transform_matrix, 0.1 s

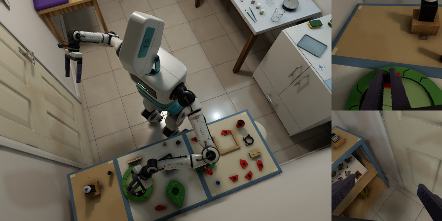R 368 -429 233, 68 34 -65, 12 -93 -36, 128. L 602 292 63, 69 -14 -71, -19 -98 1, 13. Base. Camera 458 495 1339, -26 -28 -92, -67 74 -3
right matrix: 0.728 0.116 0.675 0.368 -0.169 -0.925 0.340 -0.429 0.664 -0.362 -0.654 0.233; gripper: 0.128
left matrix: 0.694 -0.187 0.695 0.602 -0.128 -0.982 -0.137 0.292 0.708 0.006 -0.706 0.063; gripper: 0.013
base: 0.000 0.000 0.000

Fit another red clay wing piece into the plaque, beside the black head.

right matrix: 0.729 0.115 0.675 0.368 -0.168 -0.925 0.340 -0.429 0.664 -0.361 -0.655 0.233
left matrix: 0.693 -0.195 0.694 0.602 -0.133 -0.981 -0.142 0.292 0.709 0.006 -0.706 0.059; gripper: 0.000
